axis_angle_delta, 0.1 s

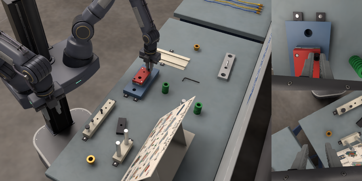R 459 -196 349, 0 0 -100, 2 100 0, 35. L 315 437 84, 0 0 -100, 96 29 0, 12. Base. Camera 1139 -385 1165, -51 44 -74, 66 75 0

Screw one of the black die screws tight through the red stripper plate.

right position: 0.0 0.0 0.0
left position: 0.0 0.0 -0.1; rotation: 0.00 0.00 -1.00 28.0; gripper: 2.7
base: 0.0 0.0 0.0
